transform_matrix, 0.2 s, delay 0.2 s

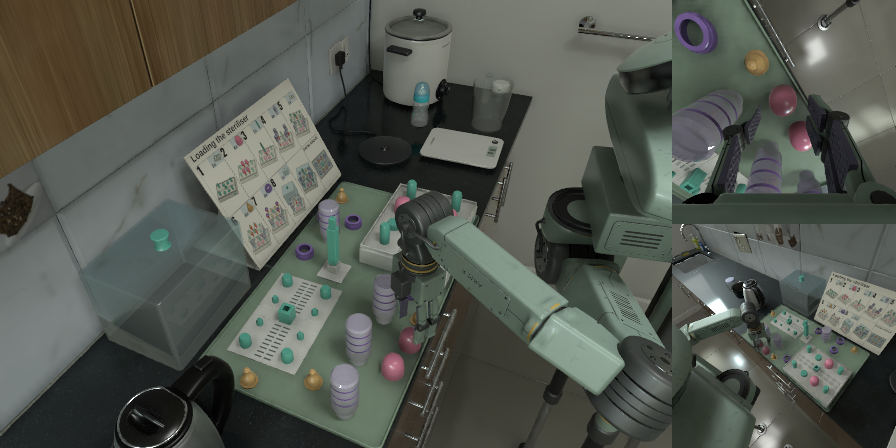R 493 134 936, 0 0 -100, -71 70 0, 54. Base. Camera 461 786 1701, 20 -75 -64, -97 -24 -2
matrix: -0.703 -0.711 0.000 0.493 -0.711 0.703 0.002 0.134 -0.001 0.001 -1.000 0.936; gripper: 0.054
base: 0.000 0.000 0.000

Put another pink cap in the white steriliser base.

matrix: -0.703 -0.712 0.002 0.494 -0.712 0.703 0.002 0.133 -0.002 0.000 -1.000 0.924; gripper: 0.061
